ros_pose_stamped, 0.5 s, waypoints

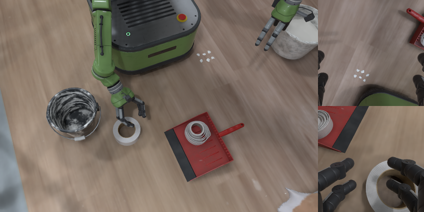R 458 -222 108, 69 24 -68, 32 -95 0, 46, tips 18 -31 147, 18 31 147, -18 31 147, -18 -31 147. L 435 345 373, 13 -5 -99, 41 -91 10, 126, tips 18 74 147, 18 -74 147, -18 -74 147, -18 74 147. Camera 818 -349 1101, -35 22 -91, 41 91 7
right_pose: {position: {x: 0.4575, y: -0.2217, z: 0.1082}, orientation: {x: -0.904, y: -0.149, z: -0.395, w: 0.066}}
right_gripper: {position: 0.0461}
right_thumb: {thumb_x: 0.0184, thumb_y: -0.0309, thumb_z: 0.1468}
right_index: {index_x: 0.0184, index_y: 0.0312, index_z: 0.1466}
right_middle: {middle_x: -0.0184, middle_y: 0.0307, middle_z: 0.1467}
right_ring: {ring_x: -0.0184, ring_y: -0.0308, ring_z: 0.1467}
left_pose: {position: {x: 0.4346, y: 0.3450, z: 0.3725}, orientation: {x: 0.974, y: 0.215, z: 0.058, w: 0.037}}
left_gripper: {position: 0.1261}
left_thumb: {thumb_x: 0.0184, thumb_y: 0.0740, thumb_z: 0.1466}
left_index: {index_x: 0.0184, index_y: -0.0741, index_z: 0.1465}
left_middle: {middle_x: -0.0184, middle_y: -0.0741, middle_z: 0.1465}
left_ring: {ring_x: -0.0184, ring_y: 0.0741, ring_z: 0.1465}

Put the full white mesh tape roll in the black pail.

right_pose: {position: {x: 0.4626, y: -0.2194, z: 0.0479}, orientation: {x: -0.905, y: -0.149, z: -0.394, w: 0.065}}
right_thumb: {thumb_x: 0.0184, thumb_y: -0.0310, thumb_z: 0.1468}
right_index: {index_x: 0.0184, index_y: 0.0313, index_z: 0.1465}
right_middle: {middle_x: -0.0184, middle_y: 0.0311, middle_z: 0.1468}
right_ring: {ring_x: -0.0184, ring_y: -0.0312, ring_z: 0.1470}
left_pose: {position: {x: 0.4347, y: 0.3450, z: 0.3726}, orientation: {x: 0.974, y: 0.215, z: 0.059, w: 0.037}}
